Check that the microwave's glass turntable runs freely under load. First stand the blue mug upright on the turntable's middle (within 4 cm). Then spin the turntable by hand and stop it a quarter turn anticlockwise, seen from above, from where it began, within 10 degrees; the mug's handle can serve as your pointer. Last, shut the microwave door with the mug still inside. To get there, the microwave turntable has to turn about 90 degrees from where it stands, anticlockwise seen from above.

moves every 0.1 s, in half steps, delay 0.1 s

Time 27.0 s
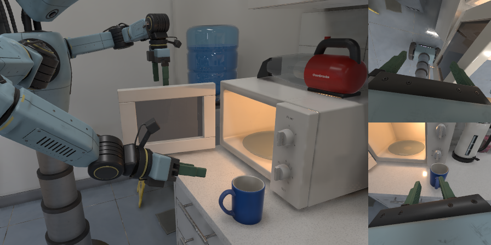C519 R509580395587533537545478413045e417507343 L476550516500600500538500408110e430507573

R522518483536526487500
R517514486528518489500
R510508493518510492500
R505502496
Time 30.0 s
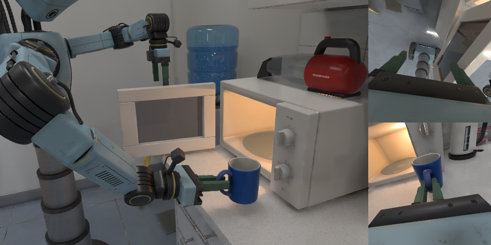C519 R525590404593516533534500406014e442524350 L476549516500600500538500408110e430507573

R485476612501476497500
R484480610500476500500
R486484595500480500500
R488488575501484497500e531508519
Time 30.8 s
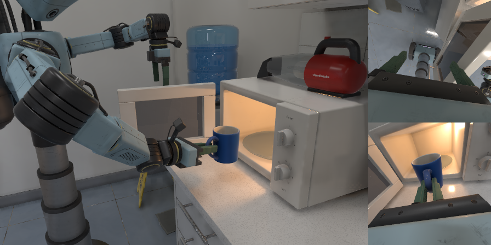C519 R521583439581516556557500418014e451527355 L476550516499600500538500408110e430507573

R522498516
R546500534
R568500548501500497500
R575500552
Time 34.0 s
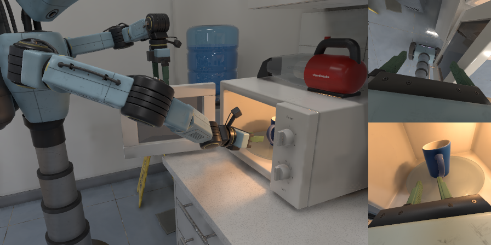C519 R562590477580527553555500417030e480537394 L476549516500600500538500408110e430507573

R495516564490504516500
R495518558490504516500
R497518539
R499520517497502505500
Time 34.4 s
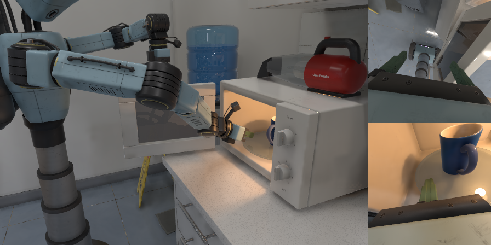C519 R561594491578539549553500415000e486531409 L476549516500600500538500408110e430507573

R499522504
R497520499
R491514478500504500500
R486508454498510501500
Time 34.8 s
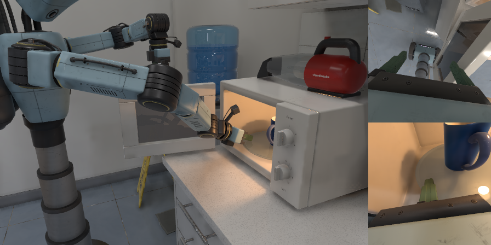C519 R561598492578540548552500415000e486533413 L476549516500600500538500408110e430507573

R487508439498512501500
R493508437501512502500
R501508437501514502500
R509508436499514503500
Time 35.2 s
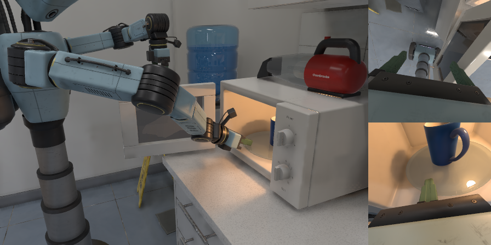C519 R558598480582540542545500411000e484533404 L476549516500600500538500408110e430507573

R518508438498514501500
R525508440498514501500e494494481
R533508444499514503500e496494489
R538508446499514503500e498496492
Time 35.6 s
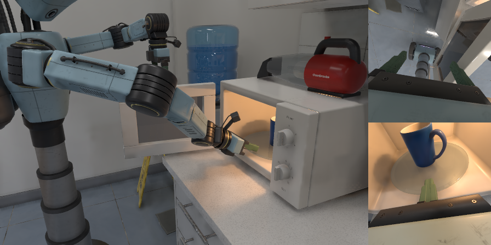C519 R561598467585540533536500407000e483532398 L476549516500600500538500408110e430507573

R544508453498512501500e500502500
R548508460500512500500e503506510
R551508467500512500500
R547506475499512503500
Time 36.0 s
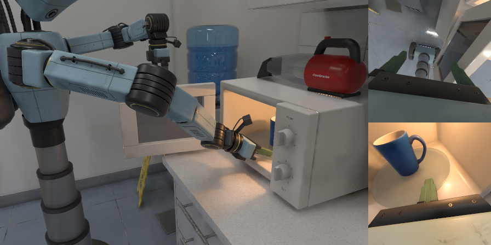C519 R571598457588540525527500404000e483532397 L476549516500600500538500408110e430507573

R529506487
hold
hold
R498506501
R498504501500500500500 L499500504
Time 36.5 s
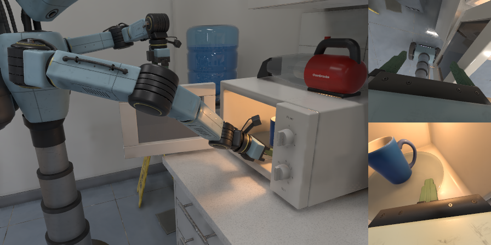C519 R576598454589540521523500403000e483532400 L476549516500600500538500408110e430507573

R496492499 L491494519
R489478497 L480488538
R459472490 L474484550
R428478483 L473484553
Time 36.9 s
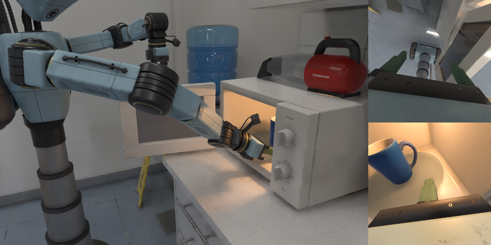C519 R575596454589540521523500403000e483530399 L474548520500600500538500408110e427507577

R407484479 L473484553
R401482479501500502500 L473486553e461482542
R397476486501500504500 L473486555e454470542
R398464496500502506500 L473484555
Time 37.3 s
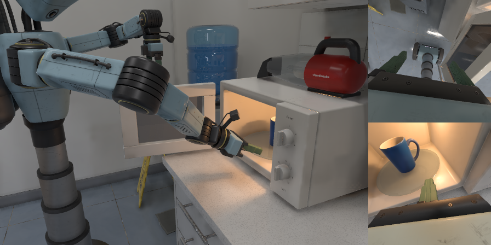C519 R556592450589541521523500403000e478526385 L468545531500600500538500408110e420505587

R407452510498502513500 L473484553
R417440524496502520500e493456485 L474484552
R427434535495504523500e503448503 L474486552e476498518
R432430543495504525500e509448516 L477486547e464500526
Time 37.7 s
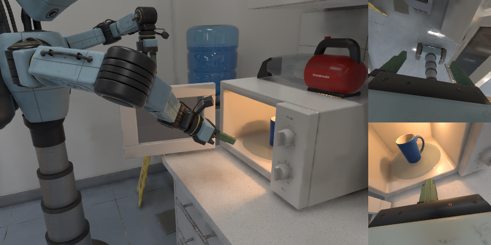C519 R536582452585549519522501402000e474519377 L462541543500600500538500408110e410503595

R435428546495502525500 L486492528e476498516
R437426545495502525500
R437426545495504525500
R435426546493504525500
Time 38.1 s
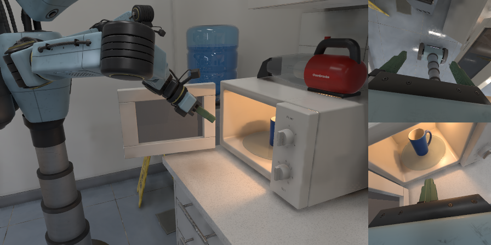C519 R521566461575564516520501402000e476508381 L459539549500600500538500408110e405502598

R433426548494504527500
R435426548496504526500
R437428551495504525500
R438434557495504525500e505440568
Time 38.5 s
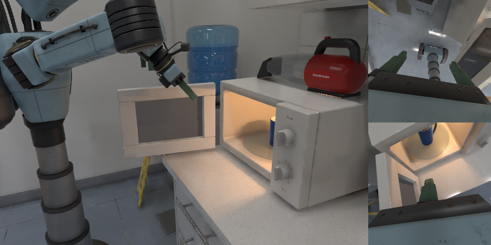C519 R506550471561578511517501401000e478496391 L459539549500600500538500408110e405502598

R446452574495504525500e506448584
R453470590496504522500e508464600
R460490601496502520500e509480608
R468506598497502518500e506494607
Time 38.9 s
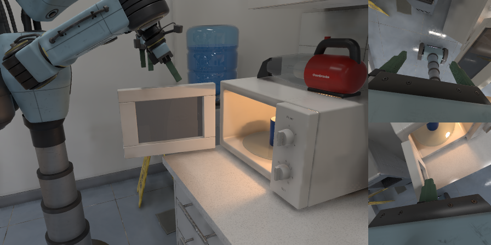C519 R494540487547588507514500401000e479485409 L459540549500600500538500408110e405502598

R479536574498502513500e509514581
R488562542499500509500e511528549
R495568504501500504500
R496558474501502504500
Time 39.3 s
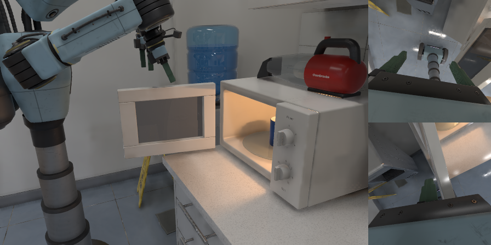C519 R489546503537593504513499401000e481487427 L459539549500600500538500408110e405502598

R493534450500504506500
R486510435499504509500
R480502422497506511500
R481498420498508513500
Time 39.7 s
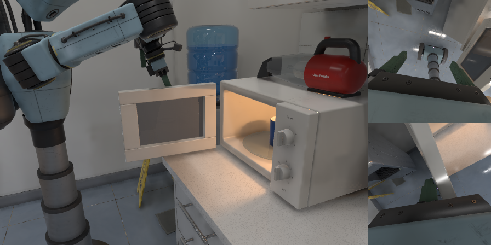C519 R487555494533594503511500401000e483492419 L459540550500600500538500408110e405502598

R489500418497510511500e489502419
R498500413499508509500e482504411
R511500408500508506500
R523500407499508503500
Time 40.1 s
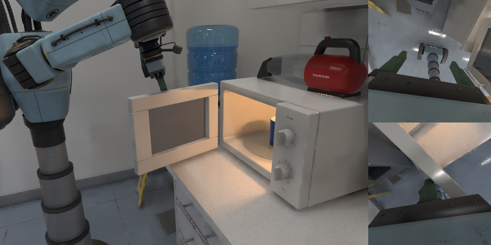C519 R485554476526597501505499400000e481493402 L459539549500600500538500408110e405502598

R538500408497506499500
R552500412499504496500
R565500419500504492500
R577502423498506488500e467522441
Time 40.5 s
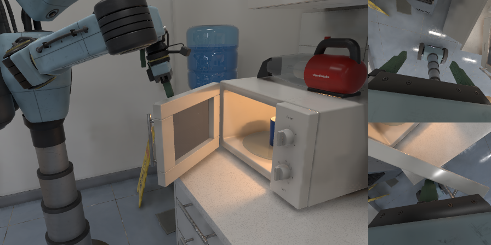C519 R493554456526597499500499400000e474498382 L459539549500600500538500408110e405502598

R586502435497504484500e475518460
R596500447498502480500e481512472
R604500459499502475500e492514488
R607498473497502471500e502510499
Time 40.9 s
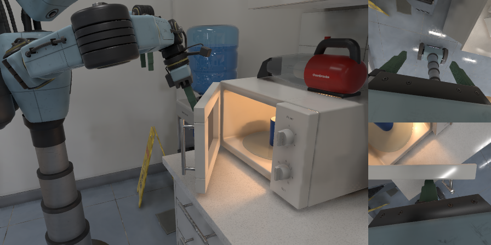C519 R511555441537593497497498400000e468503372 L459540549500600500538500408110e405502598

R608500485499500469500e509508510
R606500498500498466500
R593500508501498468500
R576500516499498471500
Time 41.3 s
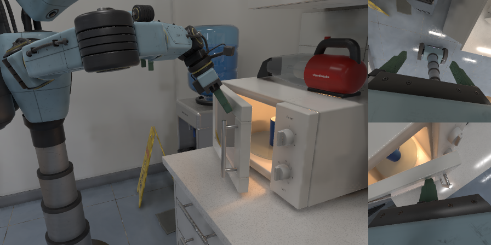C519 R535554437556583496496498400000e469505373 L459539549500600500538500408110e405502598

R558500517499498477500
R543500518502498485500
R537500518503500489500
R535498516501500489500
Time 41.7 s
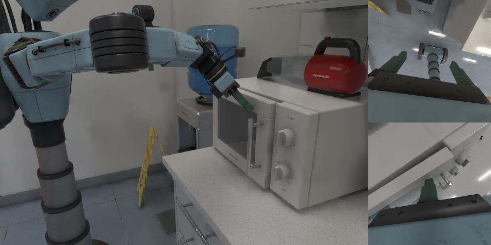C519 R548554439569573496497498400000e473506377 L459539549500600500538500408110e405502598

R532498515
hold
hold
hold
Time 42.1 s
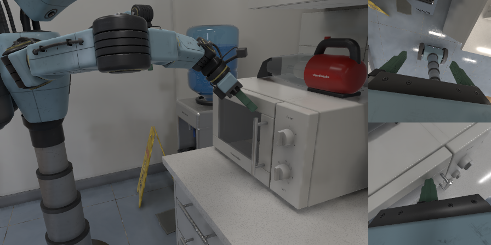C519 R550555440571571495496498400000e474507379 L458539549500600500538500408110e405502598

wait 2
L509504503
L512506505
L512504505
hold
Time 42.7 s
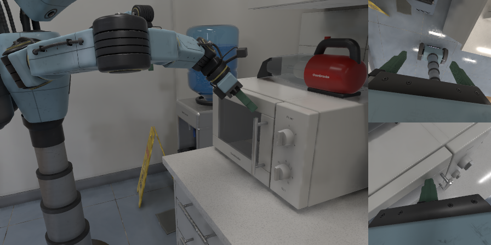C519 R550555440571571495496498400000e474507379 L459540549500600500538500408110e406503598

L507502502
hold
R518496509
R496482501
R470466491e478488471
R436456476
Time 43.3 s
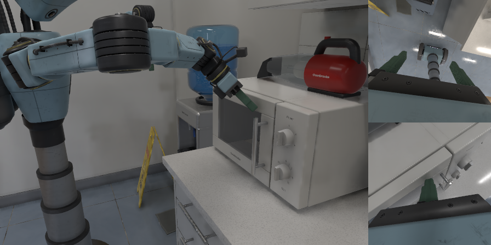C519 R550553440571570496496498400000e473506378 L460540550500600500538500408110e406503598

R418448467502500499540
R423452470502500499540
R440464477500500500540
R467480489498500501540
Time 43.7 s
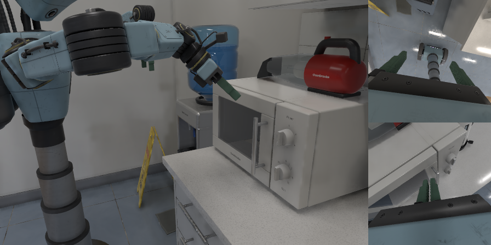C519 R535543434572569497496499400013e465505368 L460540549500600500538500408110e406503598

R489492497500500500540
R498500501501500502538
hold
hold
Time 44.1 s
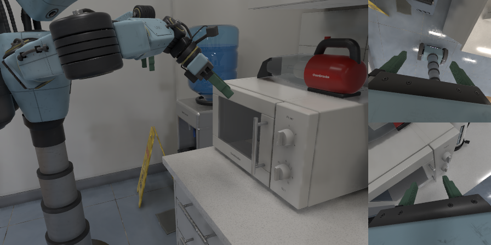C519 R531540432572569497497499400071e463506365 L460540550500600500538500408110e406503598

hold
hold
R500500500
hold
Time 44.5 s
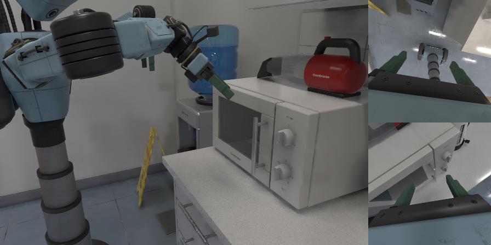C519 R531541433572570497497499400080e463506365 L460540550500600500538500408110e406503598

hold
hold
hold
hold
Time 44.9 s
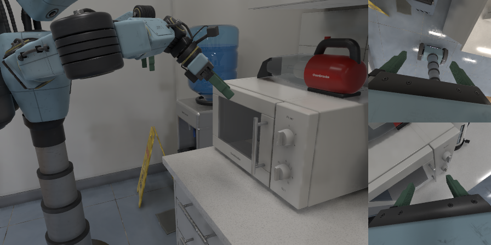C519 R531541433572570497497499400080e463506365 L460540550500600500538500408110e406503598

done
